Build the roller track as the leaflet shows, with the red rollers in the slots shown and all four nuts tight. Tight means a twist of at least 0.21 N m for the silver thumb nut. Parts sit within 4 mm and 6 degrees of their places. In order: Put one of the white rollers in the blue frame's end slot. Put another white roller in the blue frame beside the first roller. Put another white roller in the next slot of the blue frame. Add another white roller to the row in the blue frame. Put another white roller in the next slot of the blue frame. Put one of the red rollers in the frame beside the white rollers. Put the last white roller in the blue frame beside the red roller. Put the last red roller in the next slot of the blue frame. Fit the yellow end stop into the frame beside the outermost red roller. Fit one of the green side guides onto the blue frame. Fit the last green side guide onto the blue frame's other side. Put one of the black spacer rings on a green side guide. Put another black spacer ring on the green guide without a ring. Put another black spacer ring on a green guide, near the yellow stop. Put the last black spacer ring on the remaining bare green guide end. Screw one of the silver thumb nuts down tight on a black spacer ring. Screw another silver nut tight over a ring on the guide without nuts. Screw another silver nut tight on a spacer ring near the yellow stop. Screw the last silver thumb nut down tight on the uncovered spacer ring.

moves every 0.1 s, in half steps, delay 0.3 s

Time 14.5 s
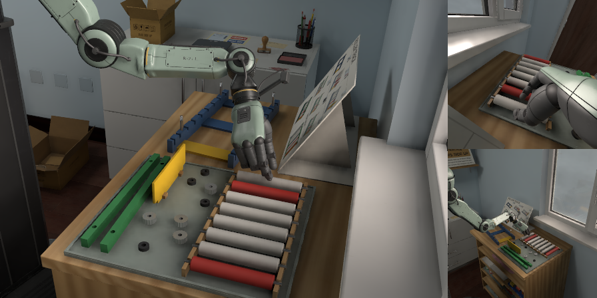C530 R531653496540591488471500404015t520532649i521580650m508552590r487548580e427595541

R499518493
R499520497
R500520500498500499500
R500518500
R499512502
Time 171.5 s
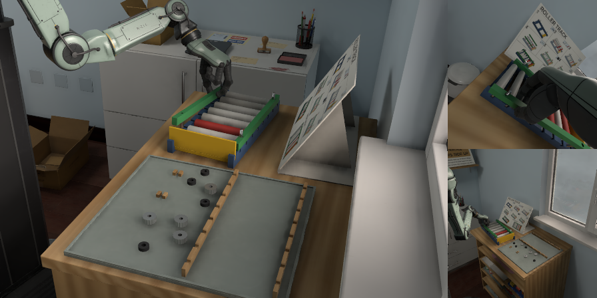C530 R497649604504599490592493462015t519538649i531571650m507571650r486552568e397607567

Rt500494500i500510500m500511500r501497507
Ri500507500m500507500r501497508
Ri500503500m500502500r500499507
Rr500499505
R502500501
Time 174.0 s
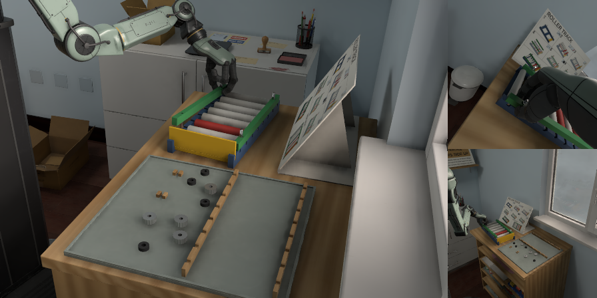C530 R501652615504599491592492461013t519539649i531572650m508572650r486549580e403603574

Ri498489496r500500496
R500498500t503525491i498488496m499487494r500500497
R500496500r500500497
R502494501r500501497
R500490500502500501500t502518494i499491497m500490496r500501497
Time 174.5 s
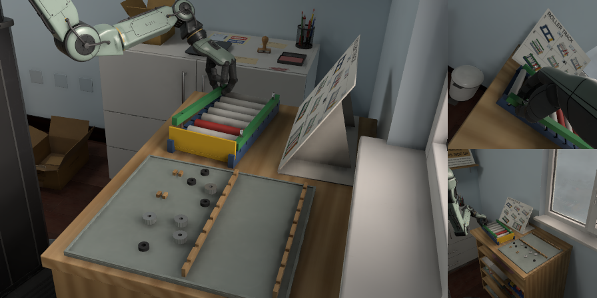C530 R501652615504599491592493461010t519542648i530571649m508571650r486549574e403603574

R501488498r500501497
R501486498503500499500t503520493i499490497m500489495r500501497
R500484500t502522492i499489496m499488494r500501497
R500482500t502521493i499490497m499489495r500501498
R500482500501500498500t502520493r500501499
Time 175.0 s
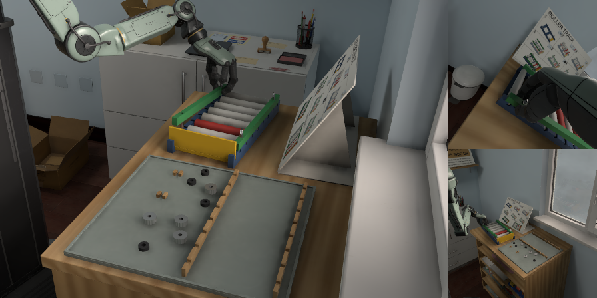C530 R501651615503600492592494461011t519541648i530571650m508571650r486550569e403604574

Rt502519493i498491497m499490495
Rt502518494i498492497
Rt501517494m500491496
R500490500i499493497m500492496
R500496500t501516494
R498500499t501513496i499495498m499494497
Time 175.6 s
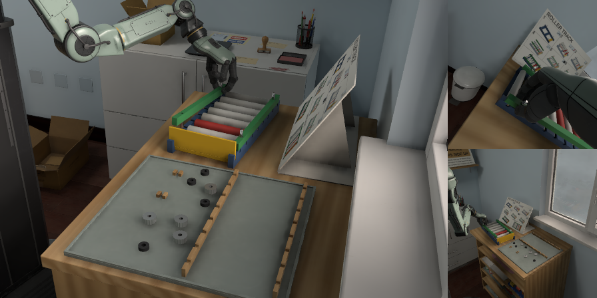C530 R501650615504600492592493461011t519540649i531571650m508571650r486551567e402604573

R498502499t500505499i500499500m500498500
R497500501t500500501i500501500m500501500
R497500501t501500500
Rt500500499i500501500m500501500
Rt500499499i500501500m500501500
Rt500497500i500503500m500503500
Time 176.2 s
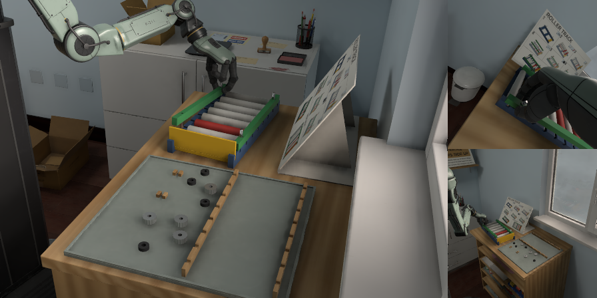C530 R501650615504600493592493461014t519539649i531572650m508572650r486551567e403604574

Rt500494500i500507500m500508499r500499503
Rt500492500i500509500m500509499r500497507
Ri500506500m500506500r500497508
Rt501497500r500499507
Rr500500505
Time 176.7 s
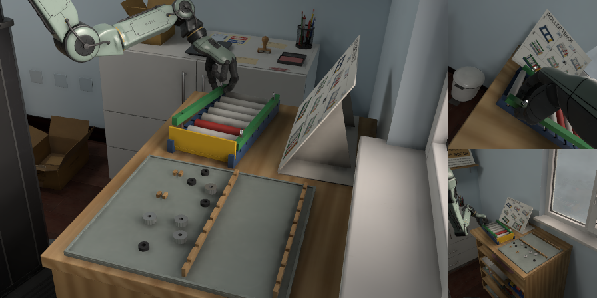C530 R501650615504600493592493461027t519533649i531579650m508579649r486550571e402604574

R500500496
R492498483r500500502
R485496466
R477496445
R470494428
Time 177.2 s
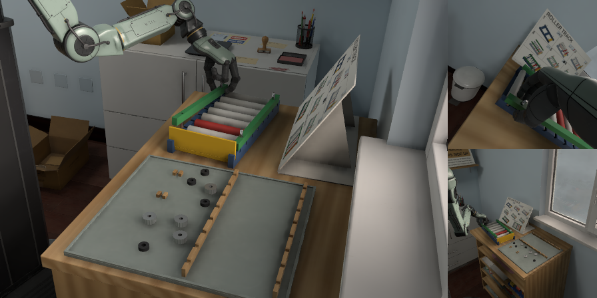C530 R501650614504600492592493461033t520530649i531581650m508582650r486548579e402604573

R463492414
R462492407
R460492406
R458492405
R459492403
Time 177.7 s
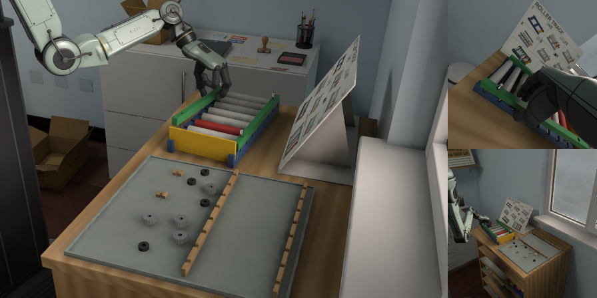C530 R492649593504600493592493461033t520530649i531581650m508582650r486548579e389611559

R459492403
R460492406
R462494411
R469494426
R474496442
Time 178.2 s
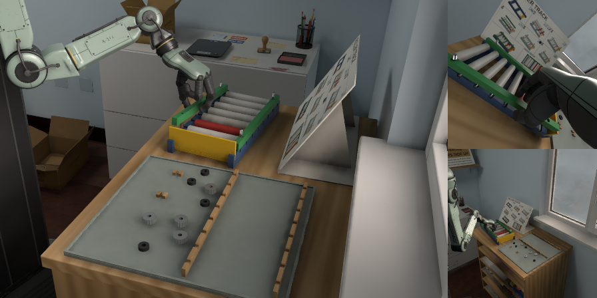C530 R480646564504600493592493462033t520530649i531581650m508582650r486548579e372614547

R484496459
R490498475
R496500489
hold
R500500500
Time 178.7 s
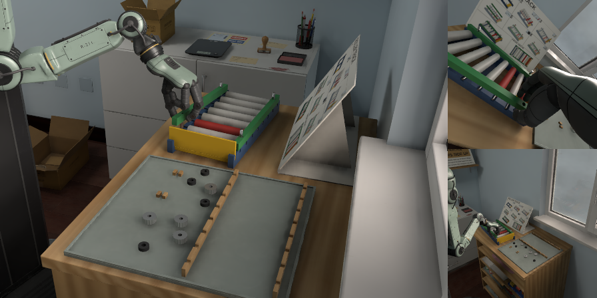C530 R474645552504600493592493462033t520530649i531581650m508582650r486548579e362613544

Rt500502500i500499500m500498500
Rt500505500i500496500m500495500
Rt500508500i500492500m500492500
Rt500510500i500490500m500490500
Rt500509500i500496500m500495500
Rt500504500i500496500m500495500
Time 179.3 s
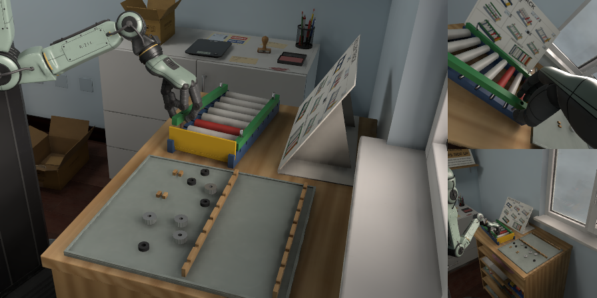C530 R474645552504600493592493461026t520533649i531579650m508578650r486548579e362613544

Rt500504498i499498499m500497498
Rt501514494i498492497m499492496r500500497
Rt502524491i498488496m499487494
R500496500t503526490i498487496m499487494r500500496
R503494499t503527490m499487494r500500497
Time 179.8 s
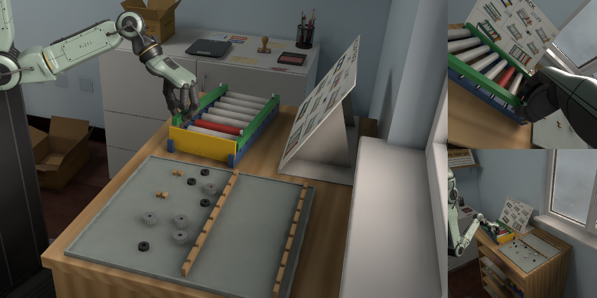C530 R474645552504600493592493461011t520541648i530571649m508571649r486549578e362613544

R505494498i498487495m499486493r500500497
R506492496m499487494r500500497
R507492494t503526490i498489496r500501497
R509492495t503525491i498490496m499489495r500501497
R508494497t502524491m499490495r500501497
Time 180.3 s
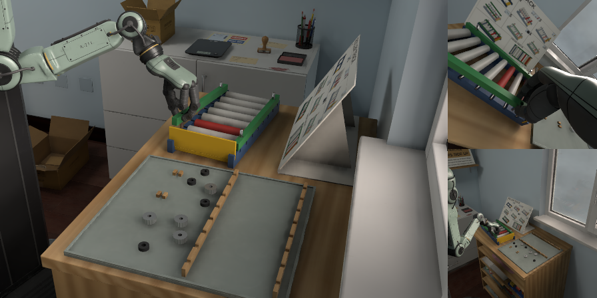C530 R475645551504600493592494461010t520541648i531570649m509570649r486549573e362614545

Rt502523492i499492497m499491496r500501497
R504496497t502522492m499492496
R501498498i499493497r500501498
R500500500t502521493i499493498r500501499
R498502499t502522493r500501499
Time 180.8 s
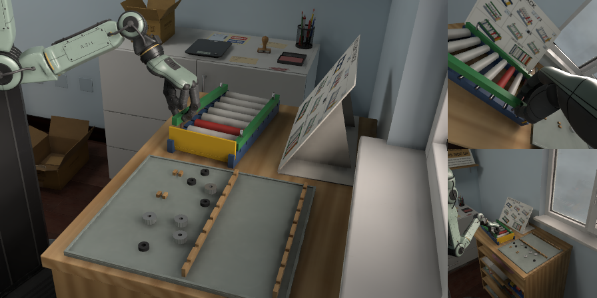C530 R475645551504600493592494461011t520540648i531570649m508570649r486550568e363614545

R498504499t502523492i498491497m499490495
R500508500501500498500
Rt502521493
hold
hold
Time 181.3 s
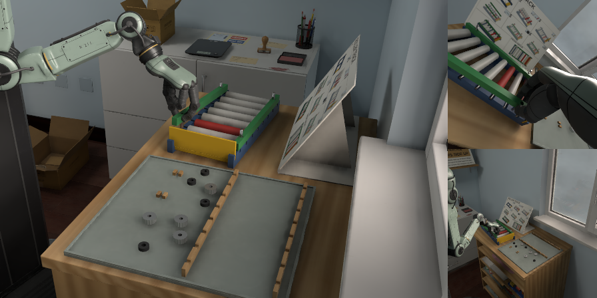C530 R474645552505600493592493461010t519541648i530570649m508570649r486552567e362613544

R500502500
R501498498499500502500
R505496498
R508494497
R509494495
R512494494
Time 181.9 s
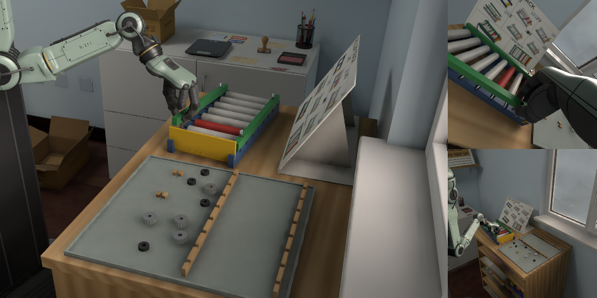C530 R475645552504600493592494462011t519540648i530570649m508570649r486552567e362614545

R512494493t502522492i499493497m500492496
hold
Ri500495498m500495497
Rm499495498
R508496497t501526491
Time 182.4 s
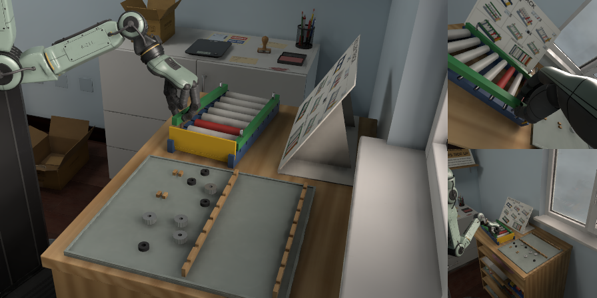C530 R475645551504600493592494462011t520538649i530568648m508568648r486552567e363614545

R505496498m499494498
R500498500
R497500501
R496500500t501519494i499495499m500495498
R497500501t500506499i500498500m500497499
Rt500498500i500499499m500499499
R499502502t500498500i500499499m500499499
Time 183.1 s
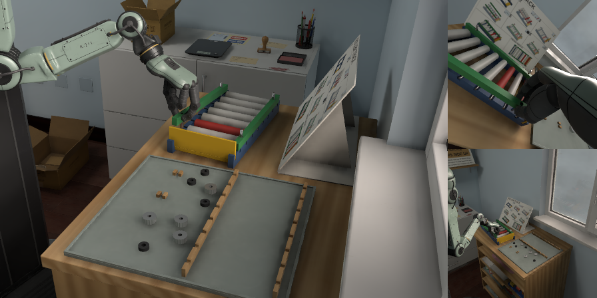C530 R475645551504600493592493461011t520540648i531570649m508570650r486552567e362613544

Rt500498500i500500499m500500499
hold
Rt500496500i500502500m500502500
Ri499505500m500506500r500499504
Rt500498500i499507501m500507500r500499506
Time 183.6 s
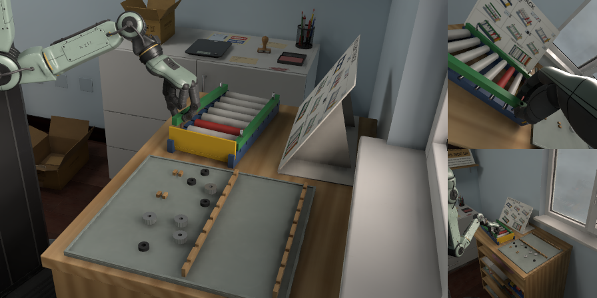C530 R475645552504600493592493461015t520537649i531571649m508571649r486552567e362613544

Rr500499506
R499498497i500502501m500502501r500499506
R498490495r500499506
R497482492m500499500r500498505
R495478487r500499503
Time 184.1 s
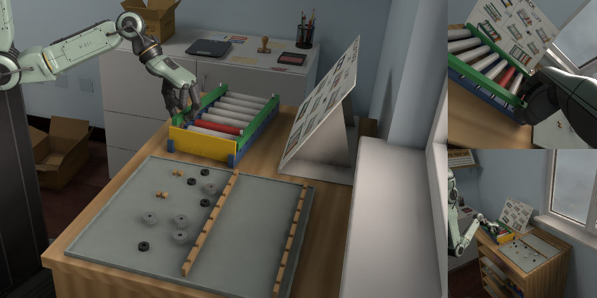C530 R474645551504600493592493462025t520534649i530578650m508579650r486550575e362613544

R491478481
R492482479497500501500
R493488481
R496494489
hold
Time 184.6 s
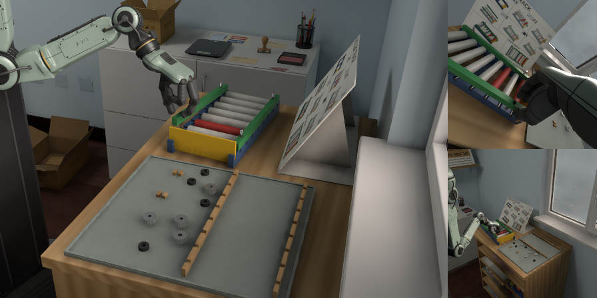C530 R472639547504600492592493462025t520534649i530578650m508578650r486548579e361613545

R500500500
Rt500502500i500497500m500499500
Rt500505500i500494500m500495500
Rt500505500i500494500
Rt500505500i500494500m500495500
Rt500505500i500494500m500495500
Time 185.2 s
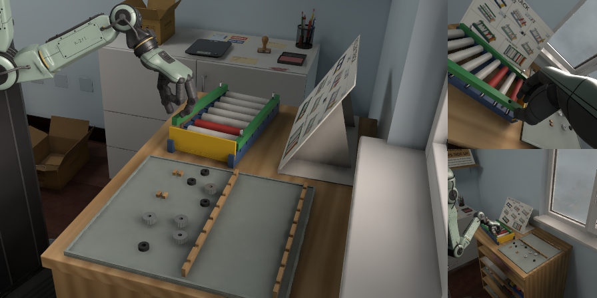C530 R472639546504600492592493462018t520537649i530574650m508575650r486548579e361613545

Rt500505500i500494500m500495500
Rt500505500i500494500m500495500
Rt500505500i500494500m500495500
Rt500505500i500496499m500495500
Rt499505500m500495500
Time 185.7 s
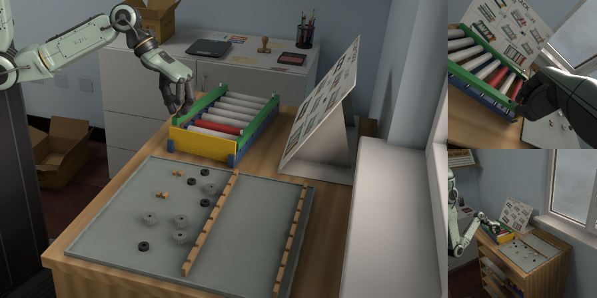C530 R472639546504600492592493462002t520545649i531565651m508567650r486548579e361613545

Rt500507497i499496498m500497498r500500499
R500504500t502517493i498491497m499493496r500500497
R500508500t502520492i498490496m499492495r500500496
R500508500t501510497i499494498m500496499r500500496
R500508500t501502500i499499500m500500501r500500497
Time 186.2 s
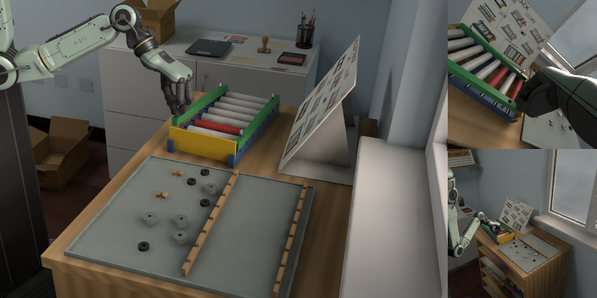C530 R472639546504600492592493462000t519551648i530561650m508562649r486548578e360613545

Rt500500499i499500500m500500501r500500497
Rt501510496i498494498m499495498r500501497
Rt503521491i497488495m499490494
Rt504527488i497486494m499488493r500501497
R500508500r500501497
R501510498i496487494
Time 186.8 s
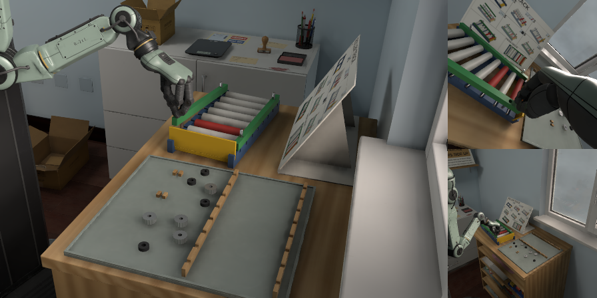C530 R472640546504600492592493462000t519551647i530561650m508562649r486549572e360613545

R499514497r500501498
R499518497r500501498
R499522497502502501500r500501499
R498524495
R498528495
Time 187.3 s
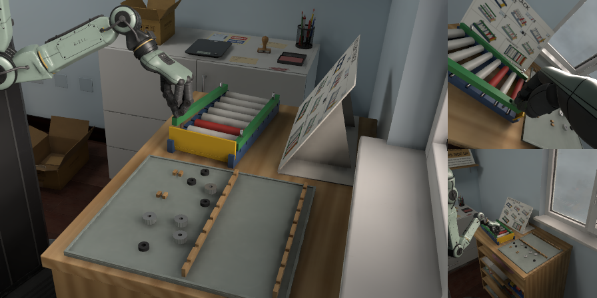C530 R472640546505600492592493462000t519554647i530561650m507561648r486551568e360613544

R498530495499500502500
R498532495
R498536495501500503500
hold
R498538495
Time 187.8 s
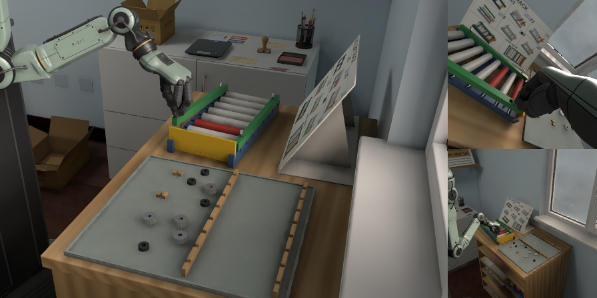C530 R472640546506600493592492461000t519554647i530561650m507561648r486551568e359613544

hold
hold
R501540494
R502542492
R502544492
R502546490
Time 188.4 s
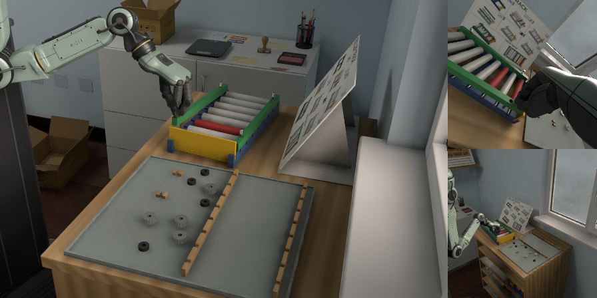C530 R472640546507600494592491461000t519554647i530561650m507561648r486551568e359613544

R502548490
R504550491
R502552490
hold
R500552491
R499552493
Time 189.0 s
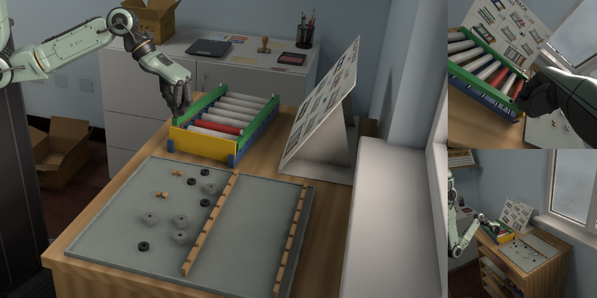C530 R472640546507600495592491462000t519554647i530561650m507561648r486551568e359613545

hold
R499552493
hold
hold
R500540496
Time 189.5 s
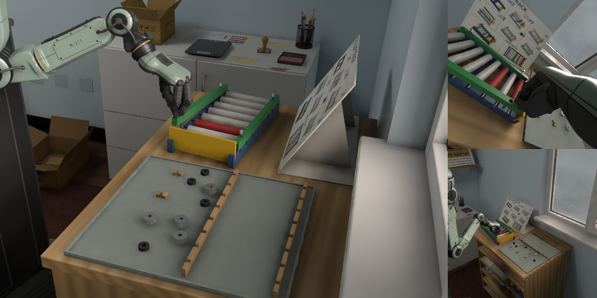C530 R472640546508600495592491462000t519554647i530561650m507561648r486551568e358613544

R502528496
R501514498497500505500
R502498501496500505500
R505480509
R509462522
R518462542
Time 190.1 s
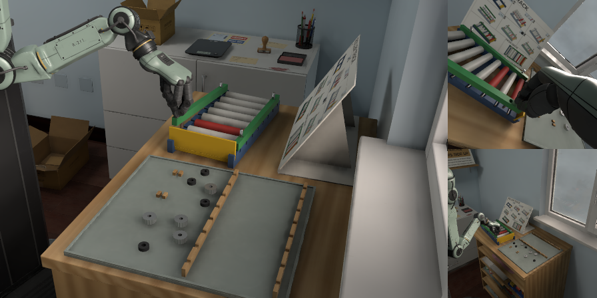C530 R472640546504600493592493462000t519554647i530561650m507561648r486551568e360614544

R526472561
R535484581499500502500
R541492592
R541498597497500501500
R540502598t504522491i497487495m499490495r500501498
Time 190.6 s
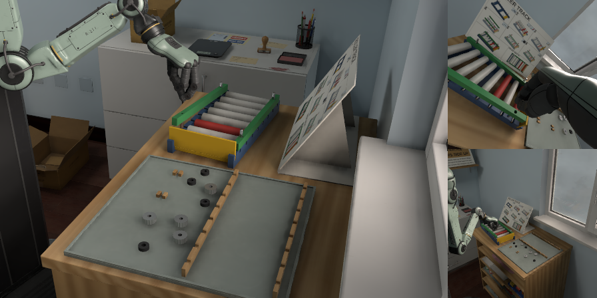C530 R478631560504600492592493461000t519554647i530561650m507561648r486551568e372614547

R542504599t502514494i499492496m499494497r500501497
R543506597t501506497i500496498m500498499
R540510594500500500500t500498500i501500500m501502501r500501498
R537512586t500497500m500502501r500500502
R529510569500498500500r500499504
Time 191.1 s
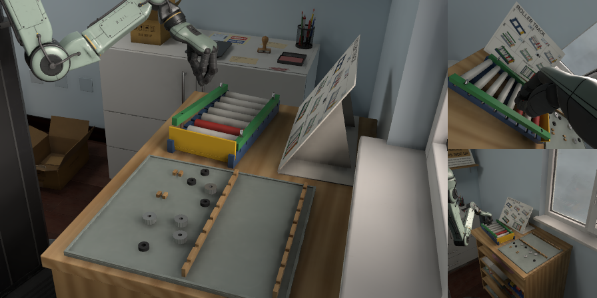C530 R489632587504599490592493461000t519554647i531561650m507561649r486552565e390610560

R520510547r500498506
R509506522502500501500r500498505
hold
Rr500499502
Rt500501500m501500500
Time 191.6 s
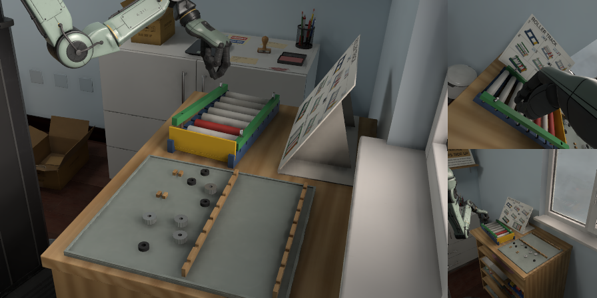C530 R496635604502599489592493461000t519550647i531562650m507563650r486550571e399606569

R500500500r500500501
Rm501499500
Rt500499501i500502501m500499499
Rt500486504i501515504m499493493
Rt499471505i498535504m498484471r500499502
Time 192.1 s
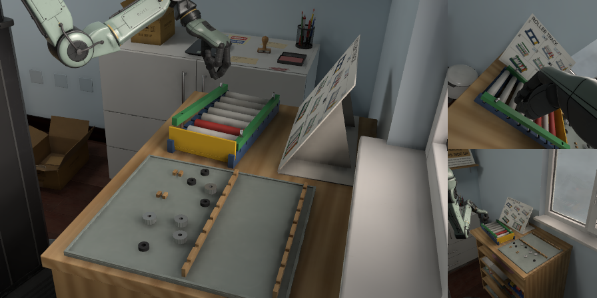C530 R496634604503599489592493461000t519550647i531562651m508563650r486550573e399606569

Rt498455502i492551499m499487453r500499505
Rt501457498i489544495m501497455r500499506
Rt503469497i492528495
Rt502481497i495515496
Rt500490498m501502496r500500501
Rm500502496
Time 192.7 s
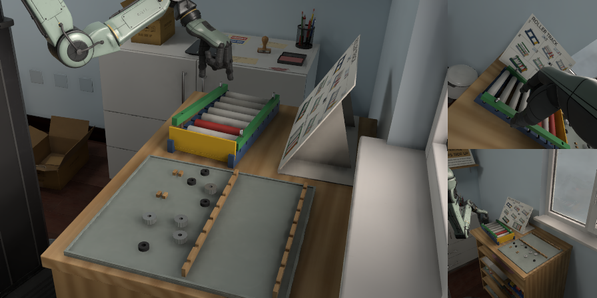C530 R496634604503599489592493461062t518501651i523615652m507549597r486548578e399606569

Rt500502500i500499500
R500504500t500507501i499496501
R500508500t500509501i499493501
R500510500t500510500i500493499
R500510500t500510500i500494499
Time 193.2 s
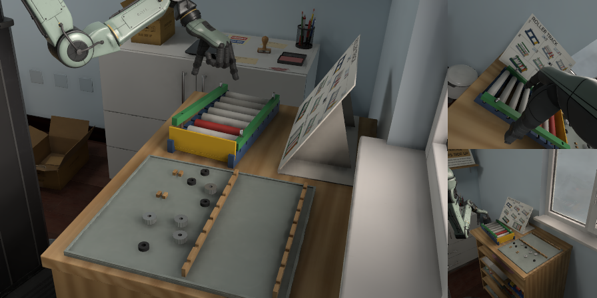C530 R496635604503599490592493461077t520490648i520620650m508553590r486548580e399606569

R500510500t500511500i500496498
R500510500t500510499i500495499
R499510497t500510494i500493500
R499510497t501511486i500491495
R500510500t501510483i500490489
